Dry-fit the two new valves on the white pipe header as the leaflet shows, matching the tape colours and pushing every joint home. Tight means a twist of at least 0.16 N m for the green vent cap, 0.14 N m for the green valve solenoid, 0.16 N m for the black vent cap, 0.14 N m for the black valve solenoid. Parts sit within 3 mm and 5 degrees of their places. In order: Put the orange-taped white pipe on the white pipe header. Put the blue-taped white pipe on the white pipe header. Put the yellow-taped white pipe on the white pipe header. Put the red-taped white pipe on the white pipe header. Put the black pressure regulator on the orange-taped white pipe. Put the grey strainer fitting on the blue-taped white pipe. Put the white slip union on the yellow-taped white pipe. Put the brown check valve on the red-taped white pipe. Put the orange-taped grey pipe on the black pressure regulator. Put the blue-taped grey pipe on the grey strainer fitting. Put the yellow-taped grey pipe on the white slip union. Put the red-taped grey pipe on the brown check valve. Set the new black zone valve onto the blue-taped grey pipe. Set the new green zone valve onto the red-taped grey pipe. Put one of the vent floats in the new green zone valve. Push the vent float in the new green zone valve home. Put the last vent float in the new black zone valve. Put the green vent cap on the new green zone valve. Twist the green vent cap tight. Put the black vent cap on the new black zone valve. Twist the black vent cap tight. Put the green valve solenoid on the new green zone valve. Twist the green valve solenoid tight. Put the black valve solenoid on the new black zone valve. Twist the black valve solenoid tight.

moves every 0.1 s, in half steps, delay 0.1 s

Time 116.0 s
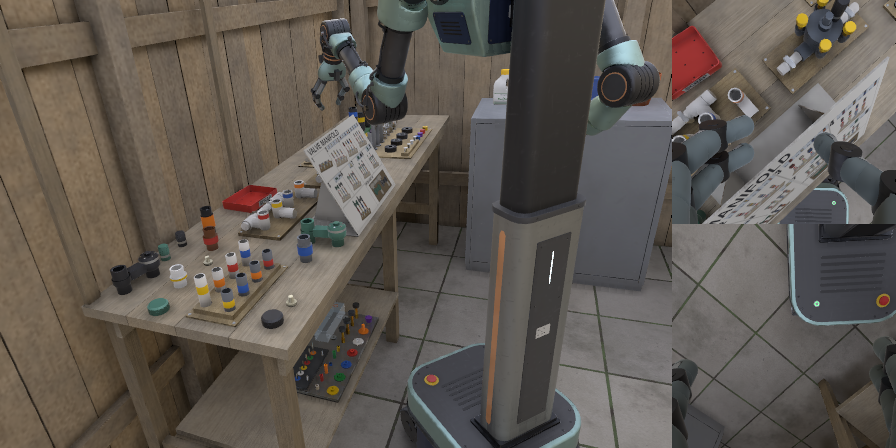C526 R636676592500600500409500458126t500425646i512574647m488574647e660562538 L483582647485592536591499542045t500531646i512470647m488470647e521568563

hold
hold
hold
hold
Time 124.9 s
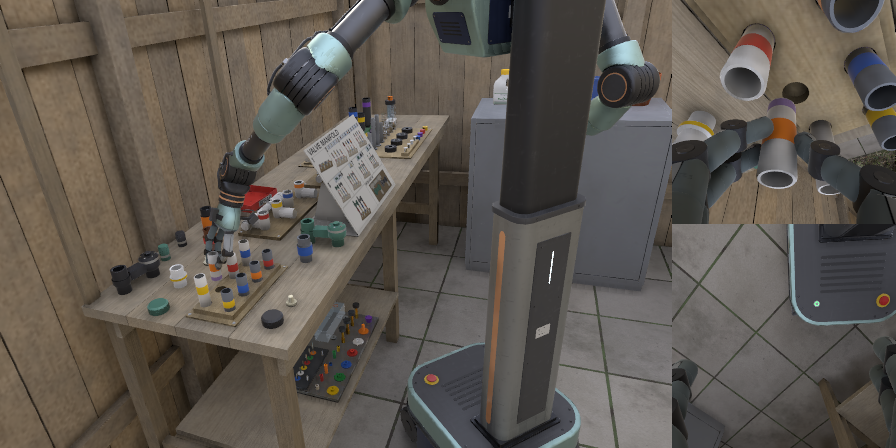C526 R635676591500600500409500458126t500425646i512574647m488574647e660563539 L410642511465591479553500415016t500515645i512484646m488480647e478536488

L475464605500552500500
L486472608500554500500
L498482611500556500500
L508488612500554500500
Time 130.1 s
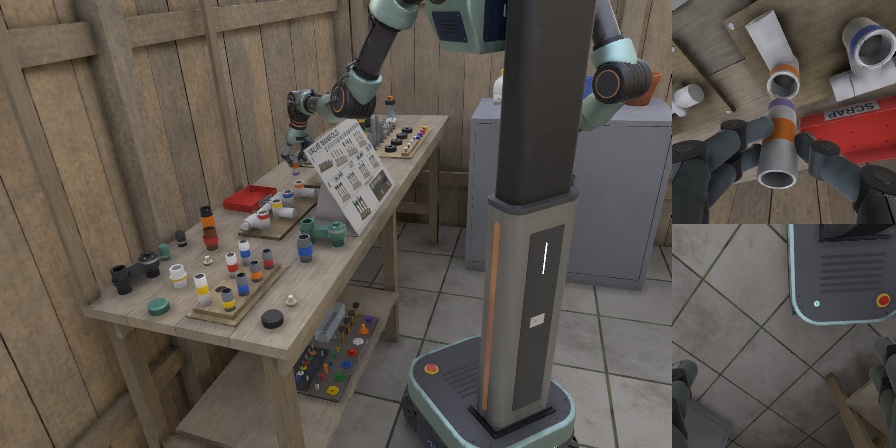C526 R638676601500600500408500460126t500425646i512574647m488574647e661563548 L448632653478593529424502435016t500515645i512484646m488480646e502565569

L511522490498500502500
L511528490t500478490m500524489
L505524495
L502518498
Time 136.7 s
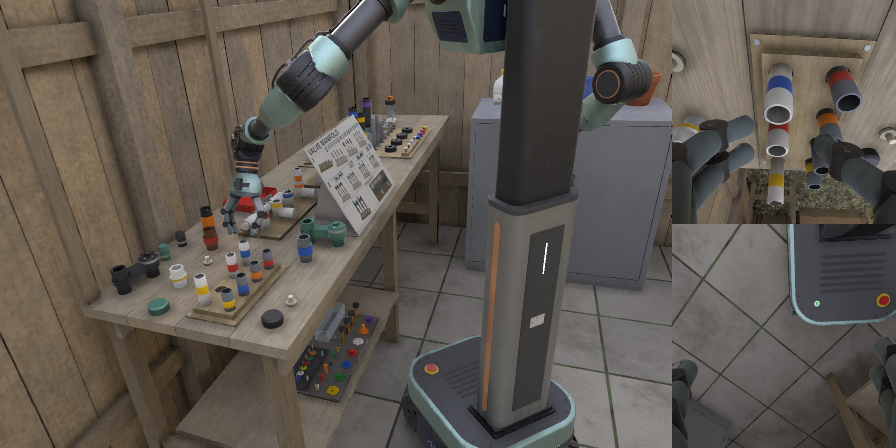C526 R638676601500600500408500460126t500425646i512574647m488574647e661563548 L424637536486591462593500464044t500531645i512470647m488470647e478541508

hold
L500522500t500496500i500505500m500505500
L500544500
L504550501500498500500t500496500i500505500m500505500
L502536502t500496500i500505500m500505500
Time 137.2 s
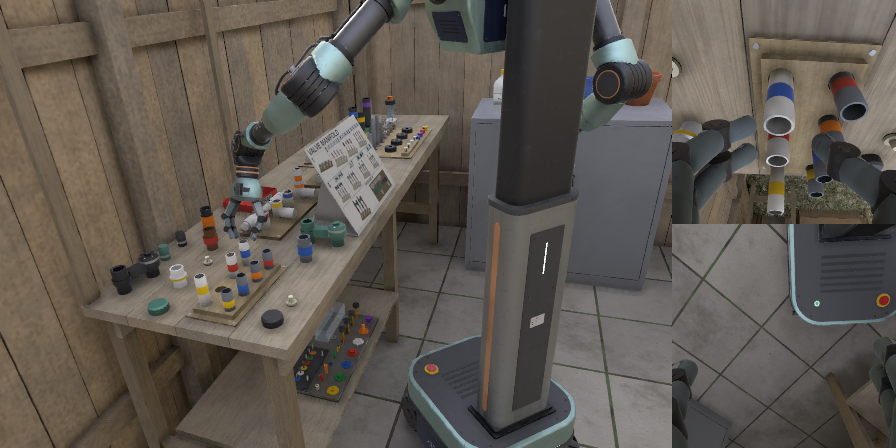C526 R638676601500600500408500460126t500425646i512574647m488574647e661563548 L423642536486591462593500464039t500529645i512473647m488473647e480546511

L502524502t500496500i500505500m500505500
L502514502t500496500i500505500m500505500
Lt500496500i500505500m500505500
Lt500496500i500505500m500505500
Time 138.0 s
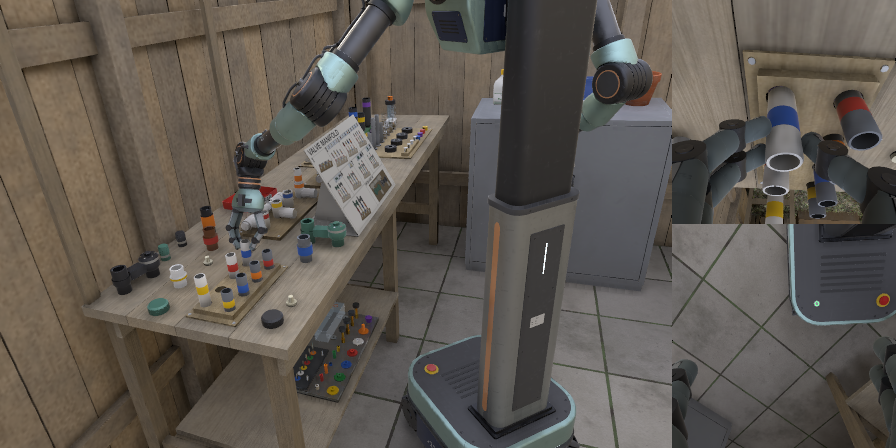C526 R638676601500600500408500460126t500425646i512574647m488574647e661563548 L423648536486591462594500465021t500521646i512483647m488483647e483551515

Lt500474488i500520491m500520491
Lt500465480i500527486m500527486
Lt500467481i500526487
Li500527487m500527487
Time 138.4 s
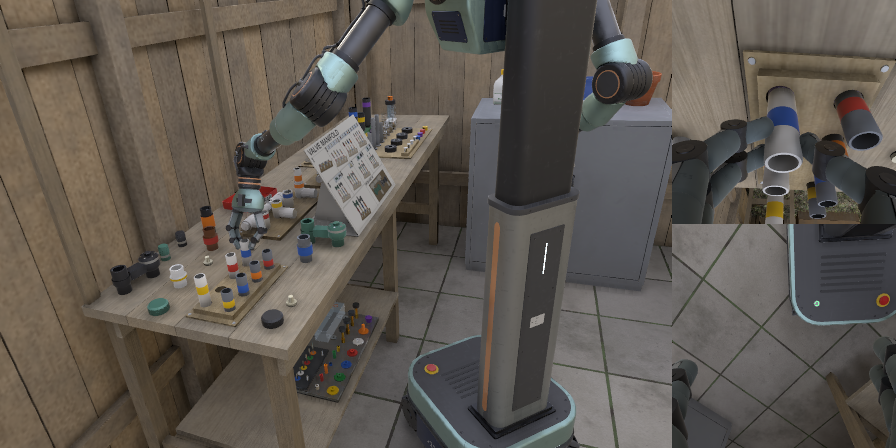C526 R638676601500600500408500460126t500425646i512574647m488574647e661563548 L423648536486591462594500465017t500518644i512484646m488484646e483551515

L504494499
L502476500
L503454504500502500500
L509442533500510500500
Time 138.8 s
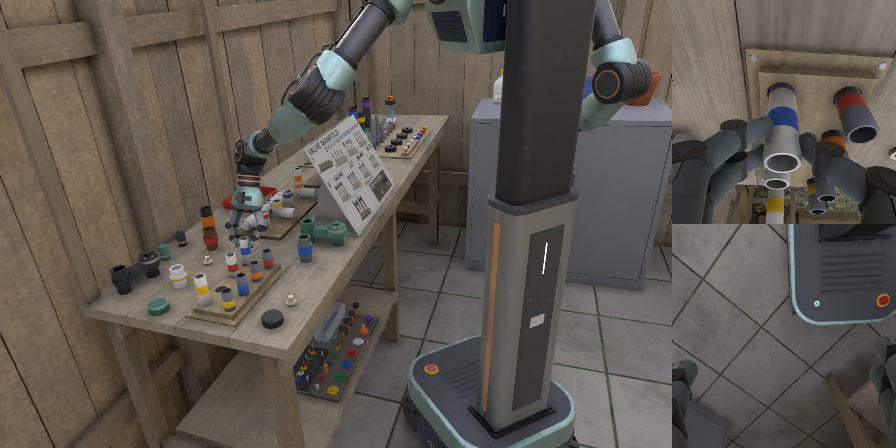C526 R638676601500600500408500460126t500425646i512574647m488574647e661563548 L423645536486591462594500465016t500517644i512484646m488484646e482550514

L516440569500520500500
L519452594500526500500
L521468608500530500500
L522478616498534500500
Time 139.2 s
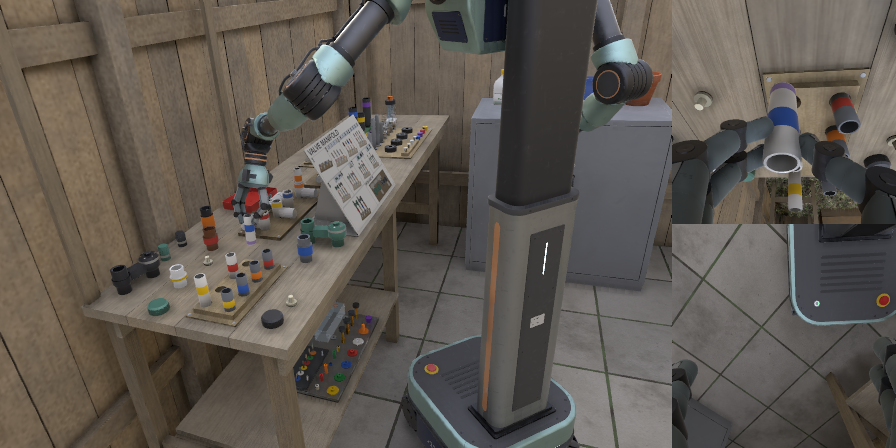C526 R638676601500600500408500460126t500425646i512574647m488574647e661563548 L426634551480591465587500451016t500517644i512484646m488484646e480547512

L522480614498536500500
L522478612500538500500
L523478610500540500500
L523480606500540500500
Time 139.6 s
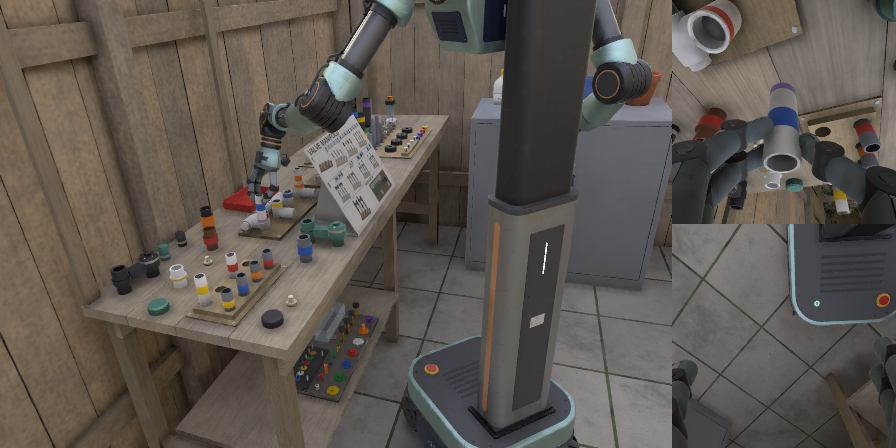C526 R638676601500600500408500460126t500425646i512574647m488574647e661563548 L431630575471591471571500430016t500517644i512484646m488484646e486558524

L523480610500540500500
L521478610500538502500
L521480608500538502500
L524480612502538500500
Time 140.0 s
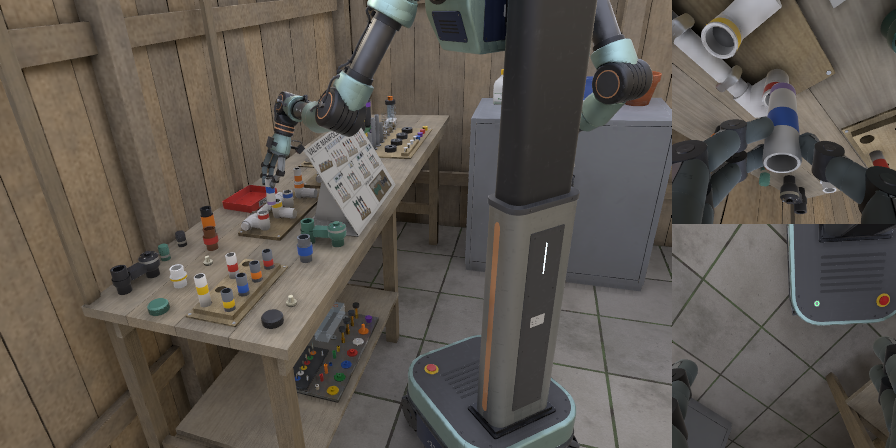C526 R638676601500600500408500460126t500425646i512574647m488574647e661563548 L436626598464591480548500412016t500517644i512484646m488484646e494565538

L523480610502536500500
L521482608500534500500
L521488604500530502500
L517504578500520502500
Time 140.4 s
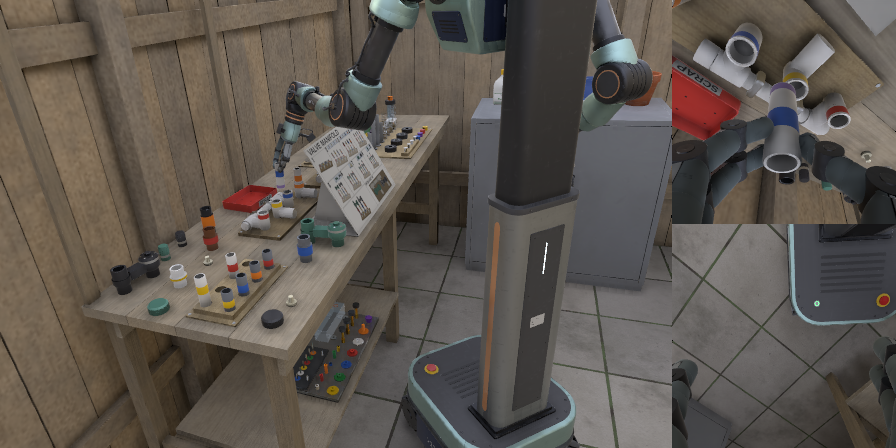C526 R638676601500600500408500460126t500425646i512574647m488574647e661563548 L441623622460591490524500403016t500517644i512484646m488484646e501568555

L511518549502514500500t500469483m500528486
L505516520
hold
hold
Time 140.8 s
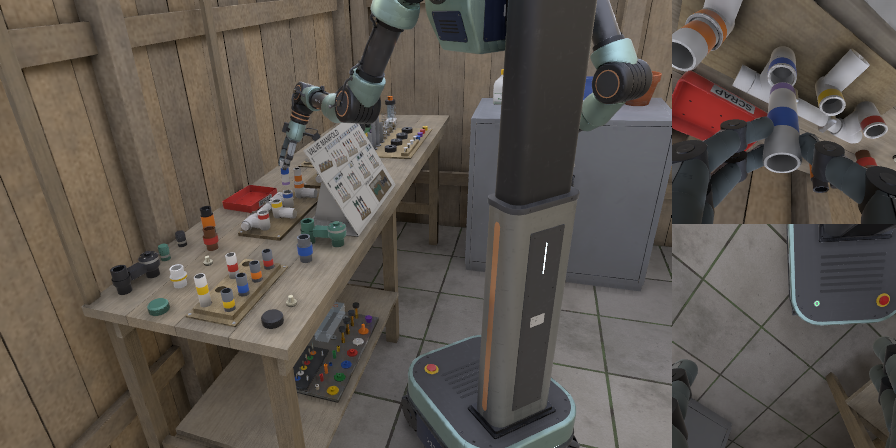C526 R638676601500600500408500460126t500425646i512574647m488574647e661563548 L443626631460591494516500401016t500517644i512484646m488484646e504568565

hold
hold
hold
L502498498
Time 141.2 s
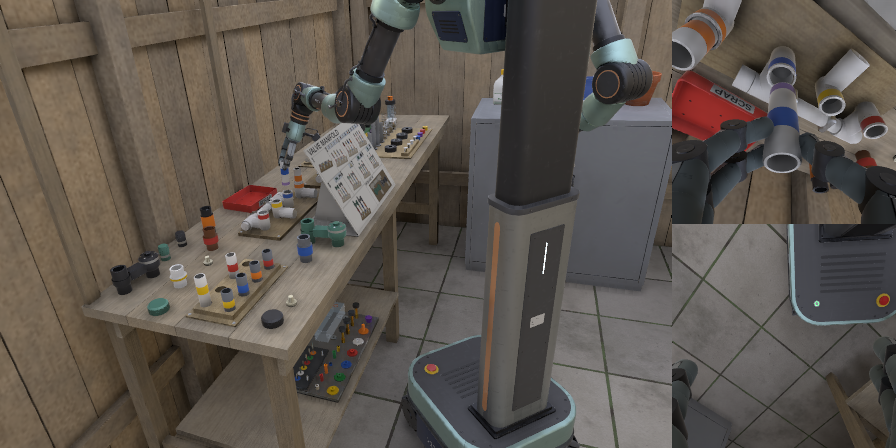C526 R638676601500600500408500460126t500425646i512574647m488574647e661563548 L443626631460591494516501401016t500517644i512484646m488484646e504568565

hold
L501498496
hold
hold
hold
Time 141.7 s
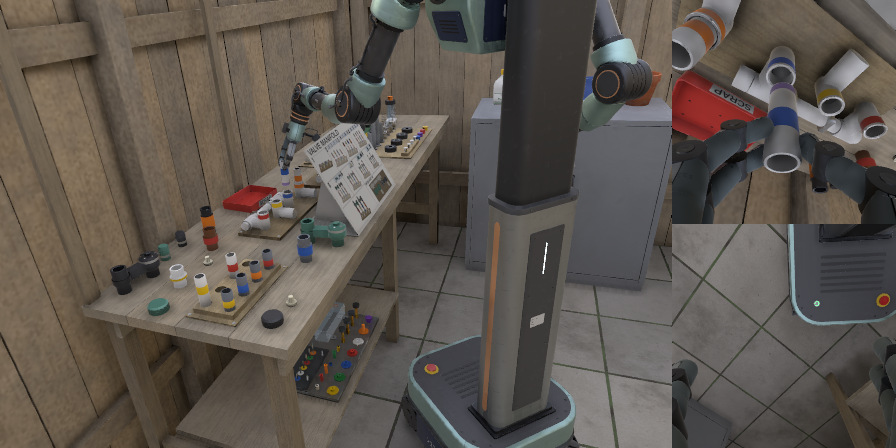C526 R638676601500600500408500460126t500425646i512574647m488574647e661563548 L443626631460591494516501401016t500517644i512484646m488484646e504568565

L499510504497500496500
L497520506495500491500
L497520506
L500514502
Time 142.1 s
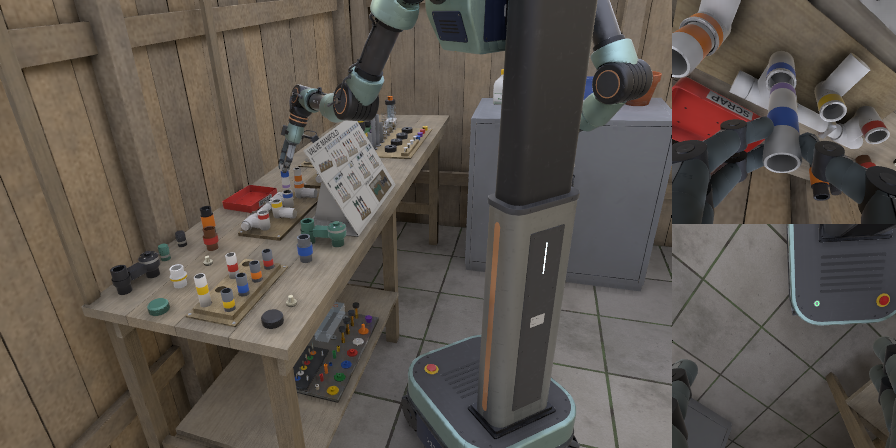C526 R638676601500600500408500460126t500425646i512574647m488574647e661563548 L442629632463593492516497401016t500517644i512484646m488484646e503566568

L502510500
L504510497
L502516498
L502526498
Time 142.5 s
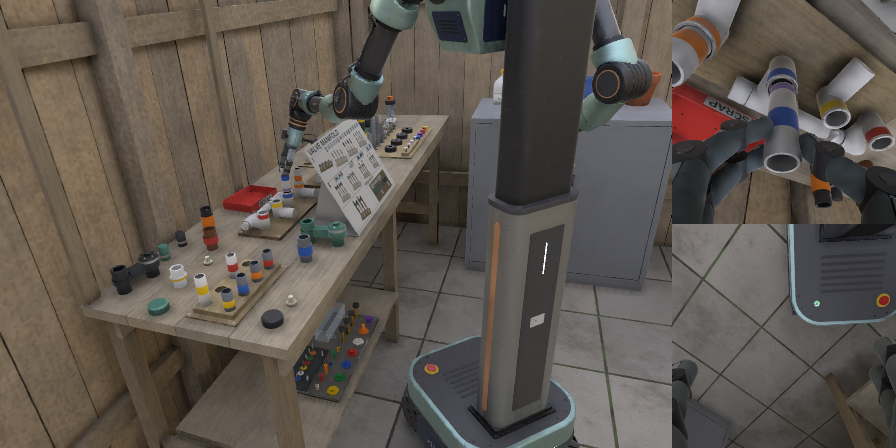C526 R638676601500600500408500460126t500425646i512574647m488574647e661563548 L442632632463593492516497401016t500517644i512484646m488484646e503566569

L502532500
L502538498
L502542498
L503548495
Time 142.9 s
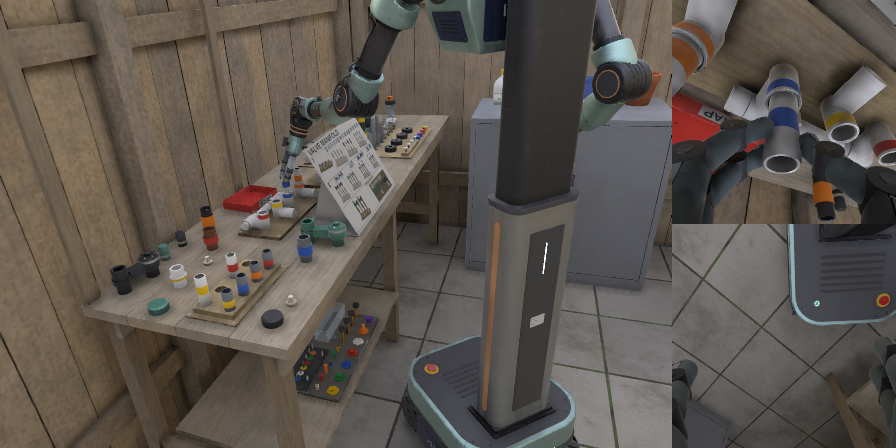C526 R638676601500600500408500460126t500425646i512574647m488574647e661563548 L442638632463592492516498401016t500517644i512485646m488484646e503565571

L503550495
L501544496
L499524496
L501504496t500468483m500526488
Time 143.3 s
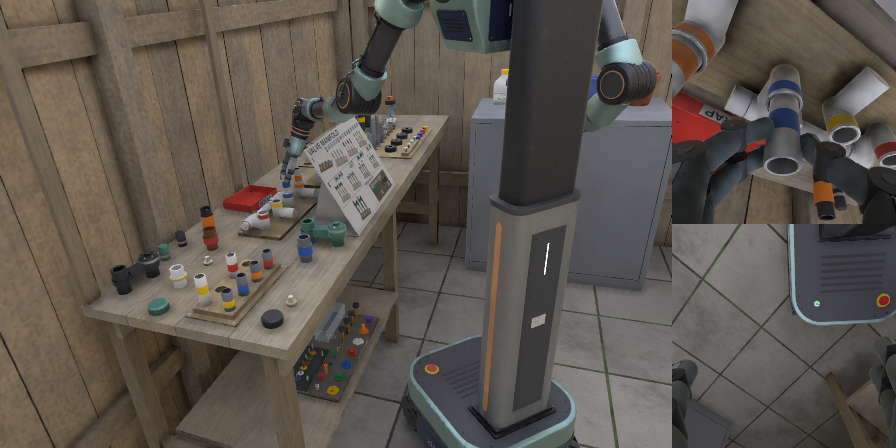C526 R639676601499600500408499460126t500425646i512574647m488574647e661563548 L442638632461592493516499401016t500518643i512485645m488485646e503564573

L501496496
L501492496
hold
hold
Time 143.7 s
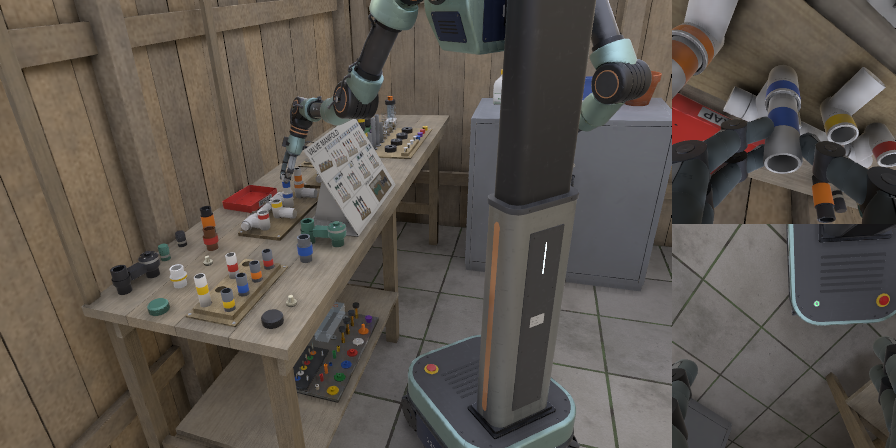C526 R638676601500600500408500460126t500425646i512574647m488574647e661563548 L442638632464593492516498401016t500518644i512484646m488484646e504566570

L500492498
Lm500528487
Lt500475488i500521491m500521491
L502494498t500491497i500507498m500508498
L502496498t500501500i500499500m500499500
Lt500502500i500498500m500498500
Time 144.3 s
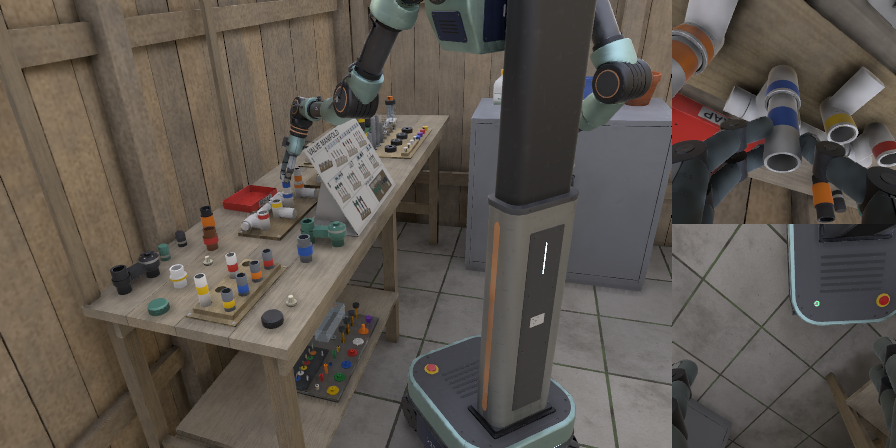C526 R638676601500600500408500460126t500425646i512574647m488574647e661563548 L442638632464593492516498401018t500518644i512484646m488484647e503566570

L500492498t500503500i500497500m500497500
L500474498t500504500i500496500m500497500
L501454496t500511500i500487499m500488499
L499434476500496500500t500510501m500489500
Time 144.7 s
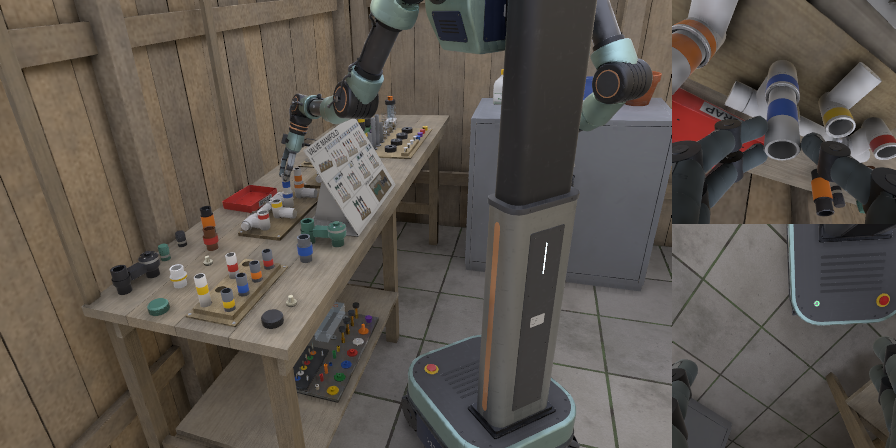C526 R638676601500600500408500460126t500425646i512574647m488574647e661563548 L442634632463593492516498401026t500522644i512479647m488480647e503566570

L491424451500490500500t500507501i500491500
L483446422500488500500i500497500
L478478398500486500500
L476502388500484500500
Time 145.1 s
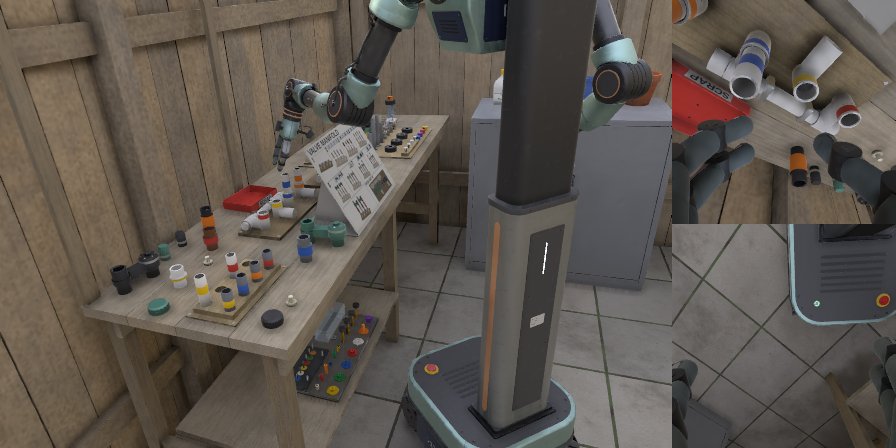C526 R638676601500600500408500460126t500425646i512574647m488574647e661563548 L439622620464593490522498403044t500531645i512469646m488470647e499567559

L476508386500484502500
L476510388498482502500
L476510388498482500500
L477510390500482500500
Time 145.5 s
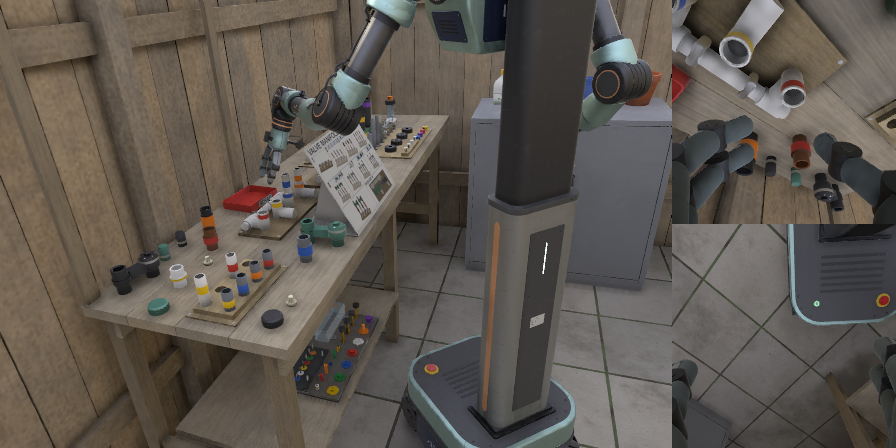C526 R638676601500600500408500460126t500425646i512574647m488574647e661563548 L433624596464592485534498406044t500531645i512469646m488470647e492564537

L476510386500480500500
L476510386500478502500
L476510388500480502500
L476508386500480500500
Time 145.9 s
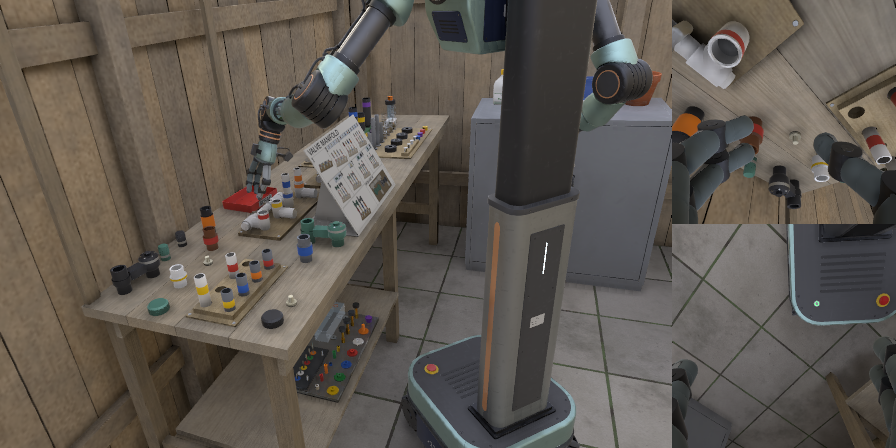C526 R638676601500600500408500460126t500425646i512574647m488574647e661563548 L427627573466592480548499412045t500531645i512469646m488470647e483553519

L476508388500478500500
L477508390500478500500
L477510390500480502500
L477508390498482502500
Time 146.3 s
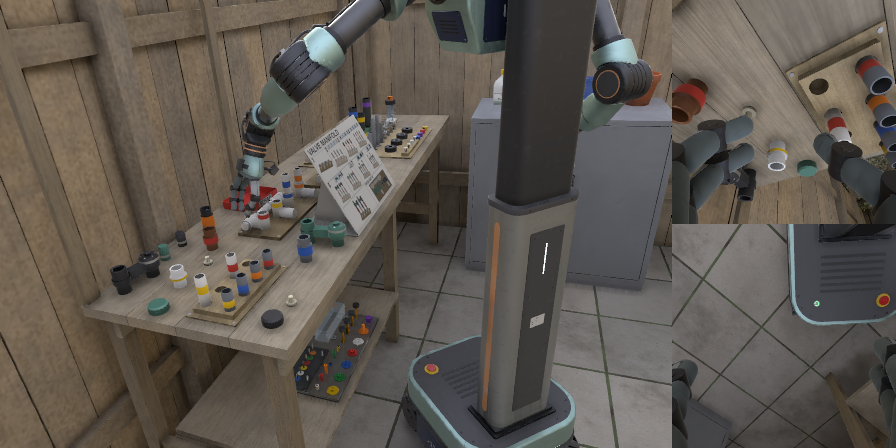C526 R638676601500600500408500460126t500425646i512574647m488574647e661563548 L421629549469592475560499420045t500531645i512469646m488470647e475536506

L476508388498480500500
L476508388500480500500
L477508390500482502500
L476508388498484502500
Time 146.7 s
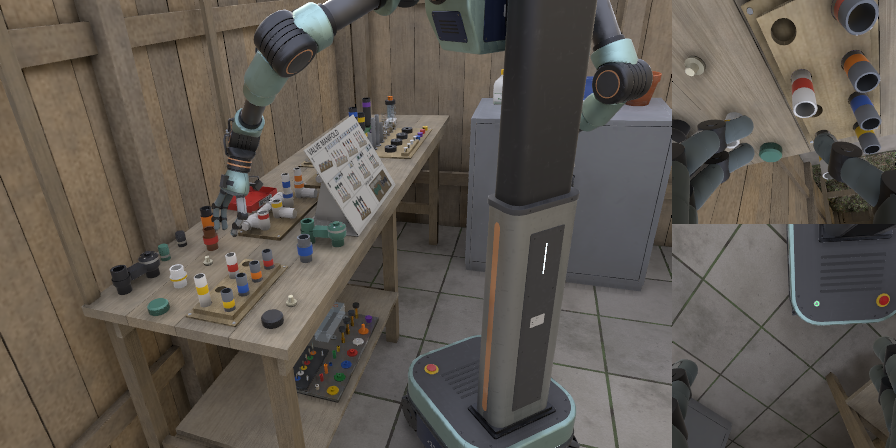C526 R638676601500600500408500460126t500425646i512574647m488574647e661563548 L415631525472592471571499430045t500531645i512469646m488470647e470522502

L476508388498484500500
L476508386500484500500
L477508392500486500500
L482508412498490500500
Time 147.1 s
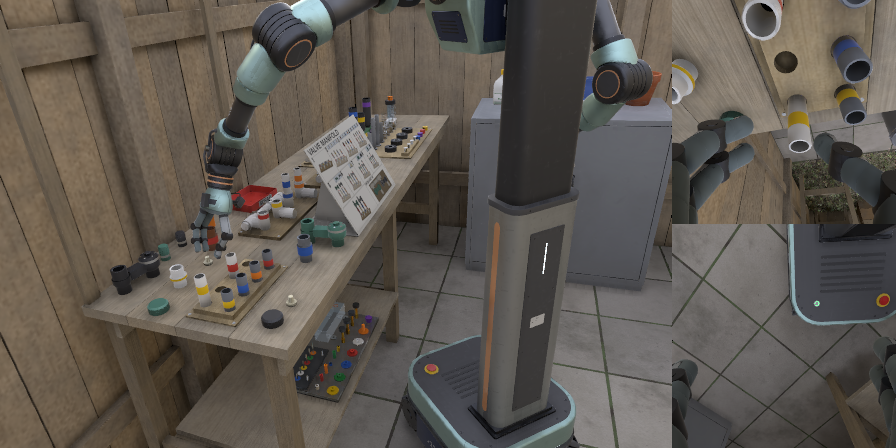C526 R638676601500600500408500460126t500425646i512574647m488574647e661563548 L409634502475591468579499438045t500531645i512469646m488470647e470519500

L489506437498494500500
L496500468
L501498490500500502500
hold
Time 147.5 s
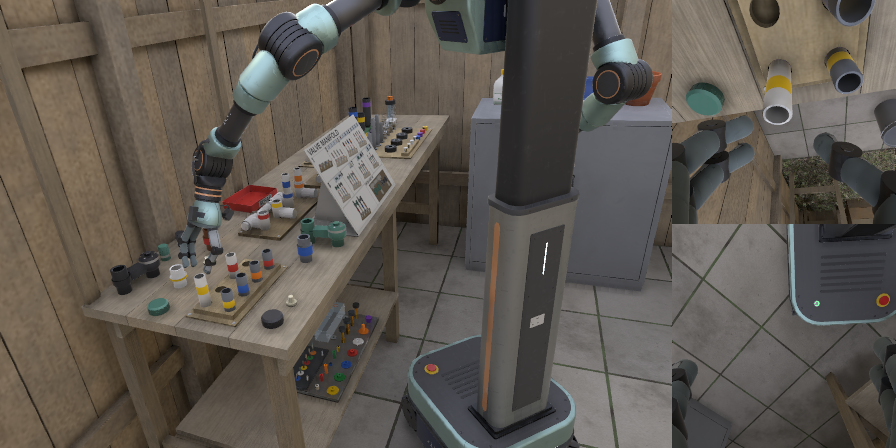C526 R638676601500600500408500460126t500425646i512574647m488574647e661563548 L406635490477591467581499441045t500531645i512469646m488470647e473523499

hold
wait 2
L500496502
L501496504
hold
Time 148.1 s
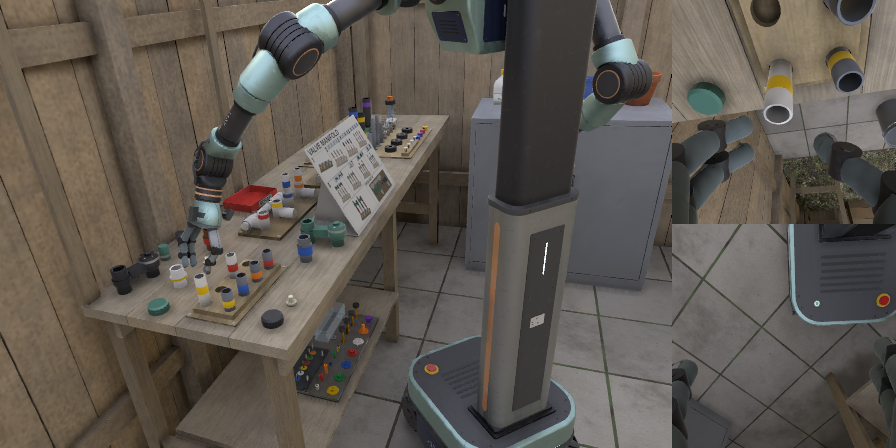C526 R638676601500600500408500460126t500425646i512574647m488574647e661563548 L406635490476591467581500441045t500531645i512469646m488470647e473523498

hold
hold
L502520500t500495500i500504500m500505500
L502544500500498500500
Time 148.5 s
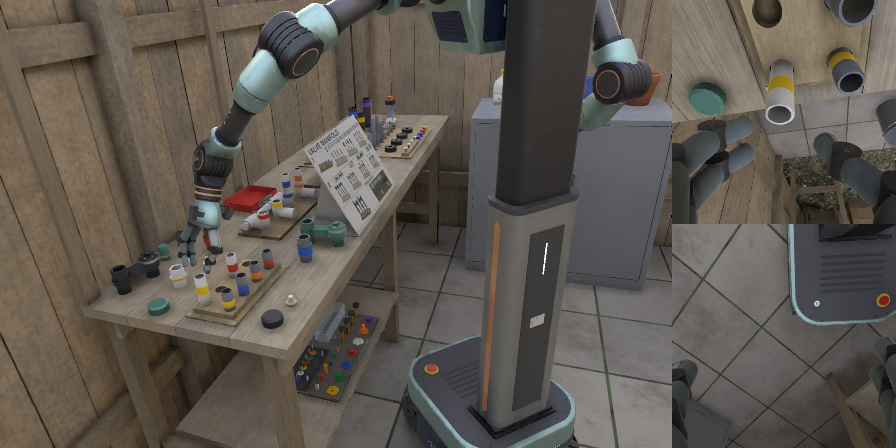C526 R638676601500600500408500460126t500425646i512574647m488574647e661563548 L406635491476591467581500441044t500531645i512469646m488470647e473523499

L505550503t500495500i500504500m500505500
L503540504t500495500i500504500m500505500
L502524502t500495500i500504500m500505500
L504512501t500495500i500504500m500505500
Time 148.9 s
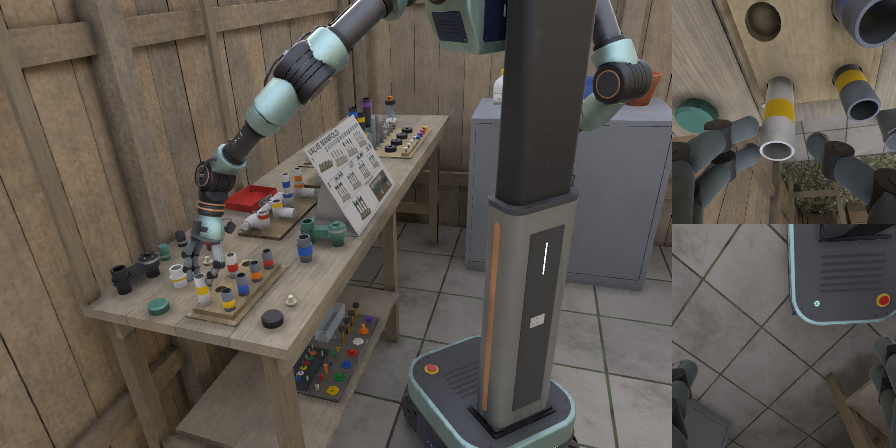C526 R638676601500600500408500460126t500425646i512574647m488574647e661563548 L406645491477591467581500442033t500525645i512474646m488476647e478536502

Lt500495500i500504500m500505500
L502500500t500495500i500504500m500505500
L500498500t500495500i500504501m500505500
Lt500498500i500504500m500501499
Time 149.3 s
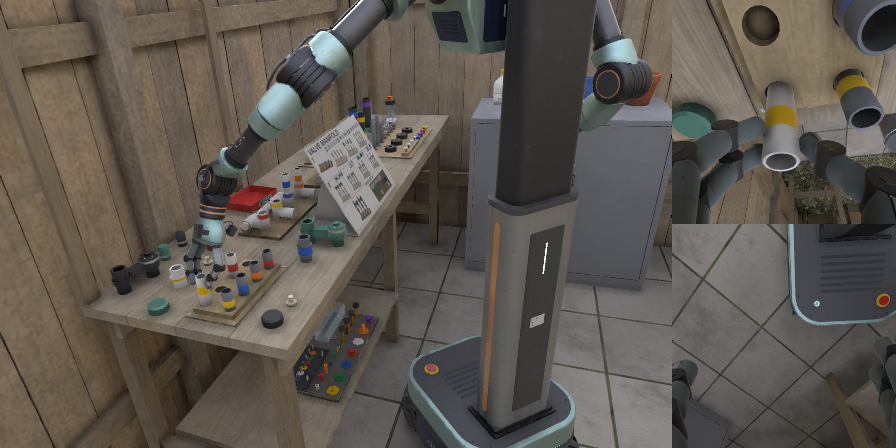C526 R638676601500600500408500460126t500425646i512574647m488574647e661563548 L407646491476591467581500442022t500519645i512479646m488481647e479539504

Lt500501500i500504500m500500499
Lt500494498i500504499m500506498
Lt500479491i500514495m500517494
Lt500472486i500519492m500522491
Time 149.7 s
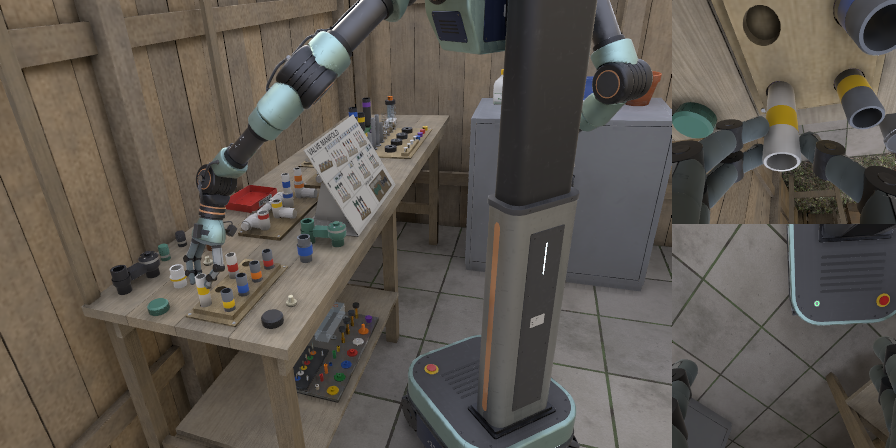C526 R638676601500600500408500460126t500425646i512574647m488574647e661563548 L406646491476591467581500442020t500518645i512481647m488482646e478539504

Lt500474487m500521492
Lt500476488
L502494502
L502478500
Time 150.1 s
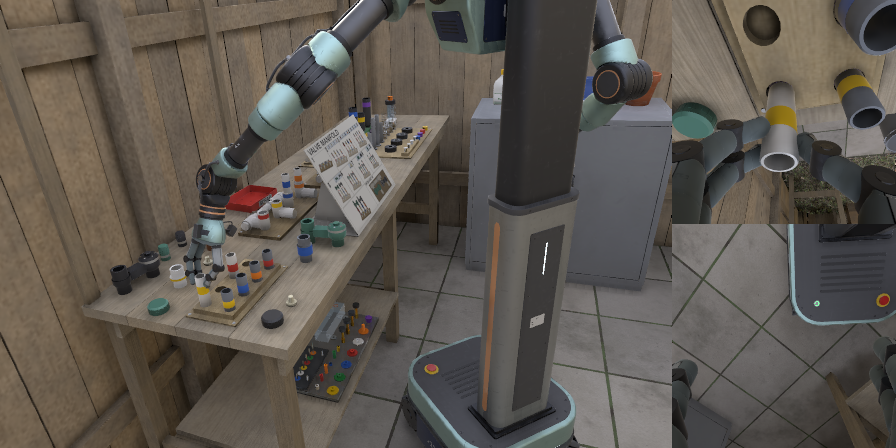C526 R638676601500600500408500460126t500425646i512574647m488574647e661563548 L406646491476591467581500442017t500516645i512482646m488482646e478539504

L501460504
L500444528500504500500
L500440559500506500500
L502454589500508500500t500475487i500520492m500523491
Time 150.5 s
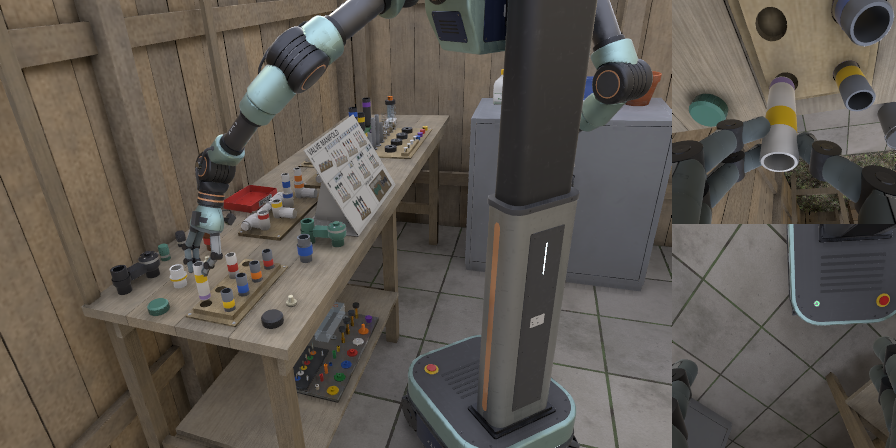C526 R638676601500600500408500460126t500425646i512574647m488574647e661563548 L406638494475591467580500440017t500516645i512482646m488482646e475530500

L501472607500510498500i500519492m500522491
L500482613500512500500t500476488
L499484611500512500500
L501484609500514500500
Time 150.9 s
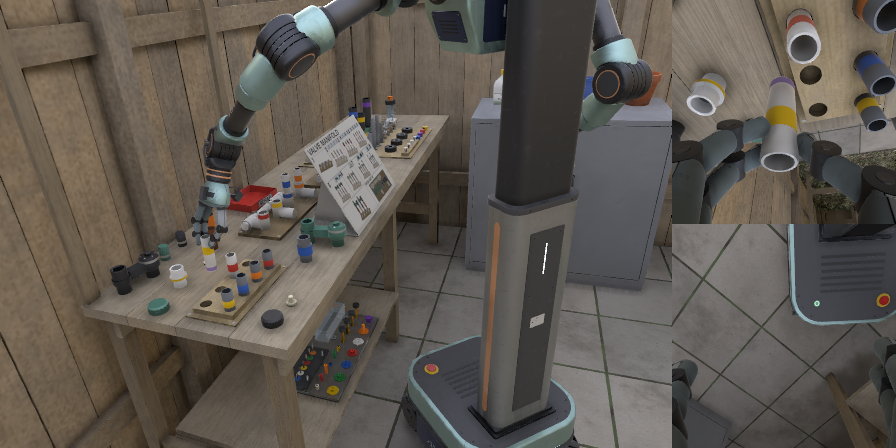C526 R638676601500600500408500460126t500425646i512574647m488574647e661563548 L406632517473591469575500434017t500516645i512482646m488482646e471524502

L503482611502514500500
L507484612502514500500
L511484610500514500500
L515484609500516500500
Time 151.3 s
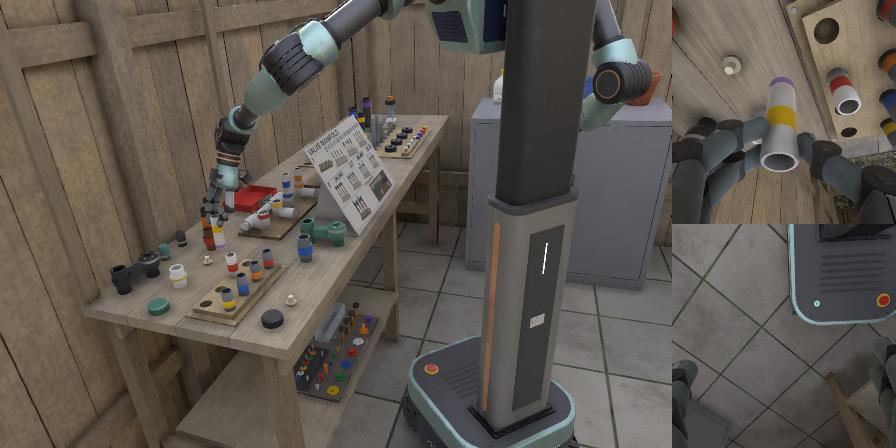C526 R638676601500600500408500460126t500425646i512574647m488574647e661563548 L408629540471591472568500427017t500516645i512482646m488482646e472532507

L521484608500516500500
L527484607500516500500
L531484607500516502500
L535484604500516502500
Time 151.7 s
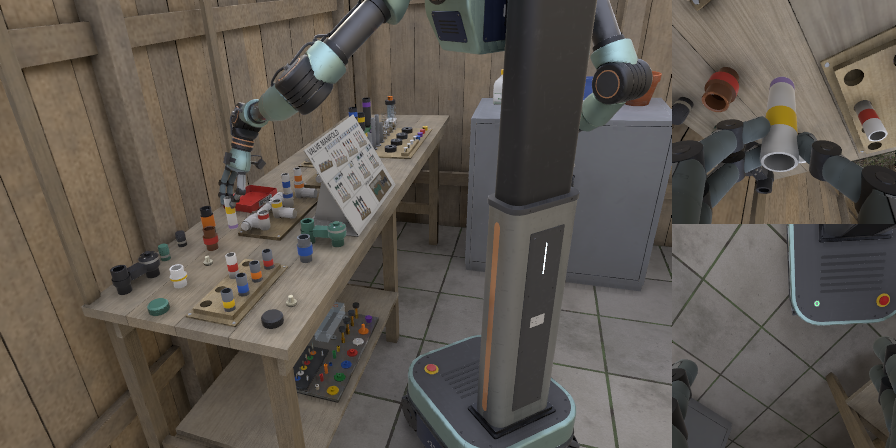C526 R638676601500600500408500460126t500425646i512574647m488574647e661563548 L412626563468591476559499420017t500516645i512482646m488482646e476544516

L541484605500514500500
L545484603500514500500
L546484601500514500500
L550484598500512500500
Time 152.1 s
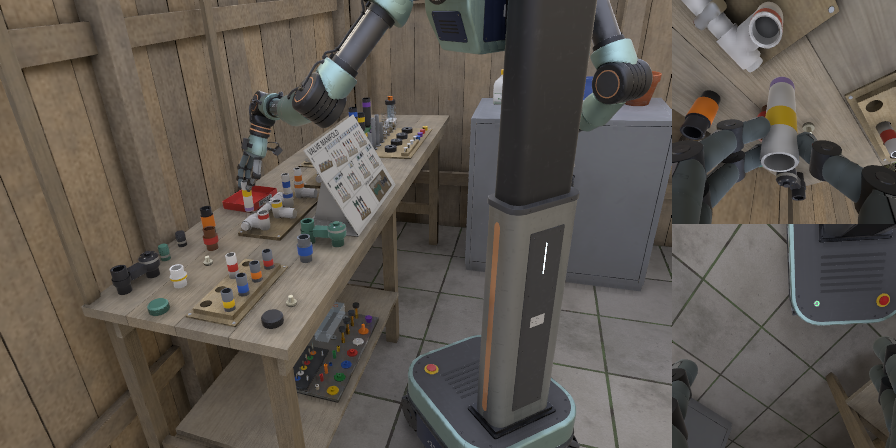C526 R638676601500600500408500460126t500425646i512574647m488574647e661563548 L421623585465591479550500414017t500516645i512482646m488482646e482556529

L550484598500512502500
L550488596500510502500
L547496590500510500500
L533510566502508500500
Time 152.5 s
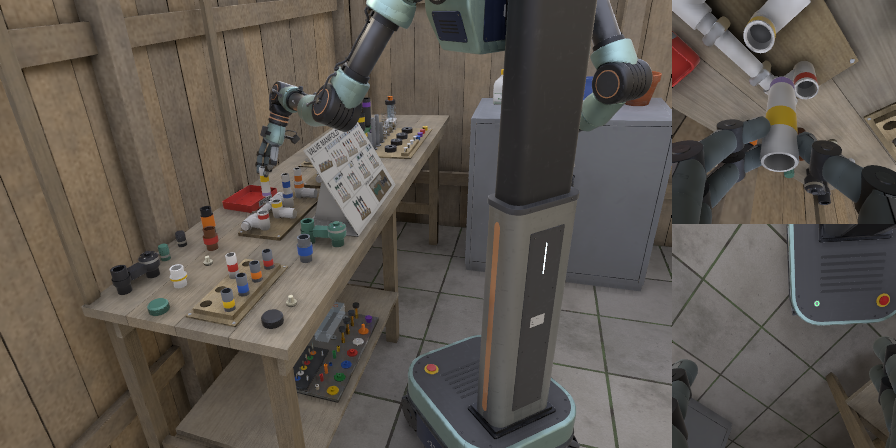C526 R638676601500600500408500460126t500425646i512574647m488574647e661563548 L432620606463591482543500410017t500516645i512482646m488482646e491564545

L519522538
L508516511500502500500
hold
hold
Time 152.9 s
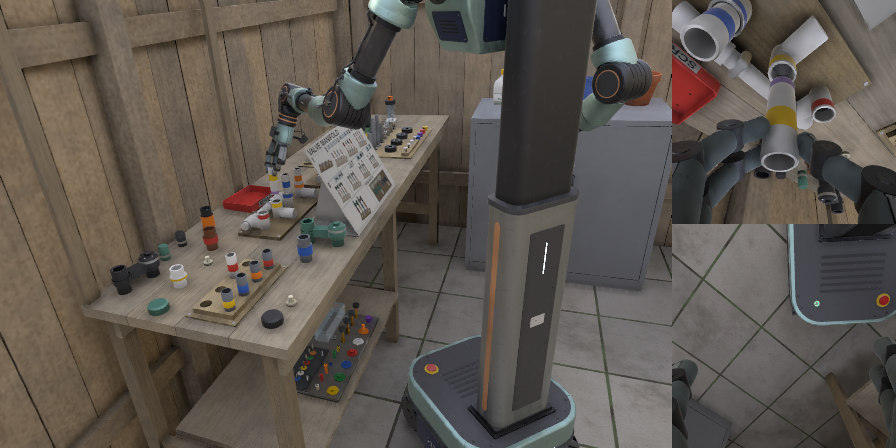C526 R638676601500600500408500460126t500425646i512574647m488574647e661563548 L436624613463591483540500408017t500516645i512482646m488482646e497567554

L502498498
L502500500
L500508500502500498500
L498518500501500496500
